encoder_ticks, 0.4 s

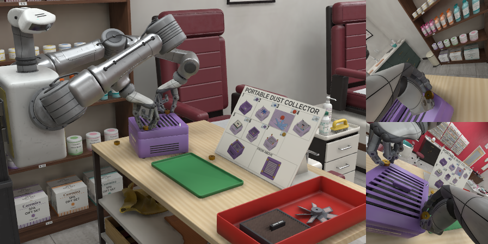R joints 116 29 -97 112 -98 87 -44, 480 9 134, 0 1 -100, 86 -51 0, 18, tips 16 34 134, 25 66 135, 7 68 135, -11 47 60. L joints 104 29 -115 49 -61 109 -16, 665 149 137, 1 0 -100, 69 -72 0, 23, tips 15 -29 134, 26 -69 136, 7 -69 135, -11 -46 60. Torso joints 645. Base. Camera -277 -1427 669, 52 80 -31, 84 -55 -1
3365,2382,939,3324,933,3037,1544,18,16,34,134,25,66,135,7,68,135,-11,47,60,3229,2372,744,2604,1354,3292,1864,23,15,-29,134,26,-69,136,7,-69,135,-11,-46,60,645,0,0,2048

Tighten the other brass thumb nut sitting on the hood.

3339,2299,902,3104,1213,3182,1905,3,16,48,130,24,61,133,6,62,133,-11,46,61,3140,2415,810,2500,1592,3296,2366,30,15,-27,134,26,-73,136,7,-72,135,-11,-45,62,645,0,0,2048
